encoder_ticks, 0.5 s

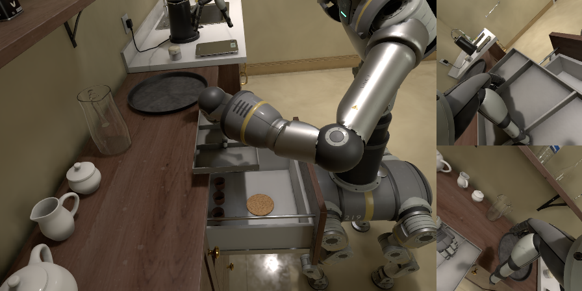R joints 106 20 -68 108 65 -107 79, 532 18 597, 0 0 -100, 100 0 0, 81, tips 13 -10 103, 18 89 104, 3 90 105, -11 90 102, -24 88 86. L joints 59 50 -56 100 -85 71 128, 520 155 312, -1 0 -100, 0 100 0, 81, tips 13 17 100, 18 -95 101, 4 -94 103, -10 -93 101, -23 -88 86. Torso joints 261. Camera 457 884 860, 10 -77 -63, -99 -4 -11
3250,2271,1271,3272,2788,826,2942,81,13,-10,103,18,89,104,3,90,105,-11,90,102,-24,88,86,2722,2618,1407,3186,1080,2860,3504,81,13,17,100,18,-95,101,4,-94,103,-10,-93,101,-23,-88,86,261

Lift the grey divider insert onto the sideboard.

3249,2271,1271,3272,2788,827,2942,81,13,-10,103,18,89,104,3,90,105,-11,90,102,-24,88,86,2844,2396,1384,2799,1072,2921,3353,81,11,-23,105,17,-74,106,4,-80,104,-10,-79,105,-23,-88,86,261
